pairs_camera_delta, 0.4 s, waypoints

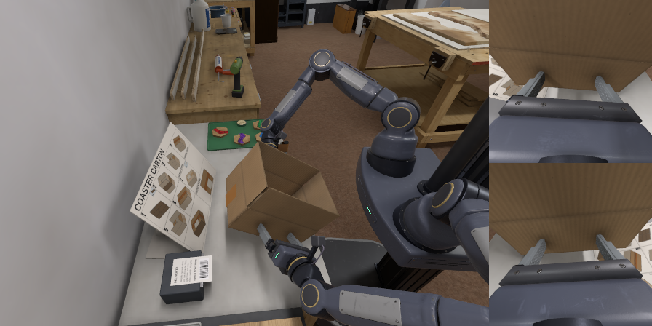R 74 59 858, -14 88 -46, -83 -36 -43, 100. L 93 204 699, -30 -36 89, 83 35 42, 100. Base. Camera 1591, -3 -74 -68

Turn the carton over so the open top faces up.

R: position x=+1 y=+37 z=+23 rotation rx=+12.9 ry=+19.5 rz=-15.3 | L: position x=+0 y=+27 z=+35 rotation rx=-9.1 ry=+15.2 rz=-21.6
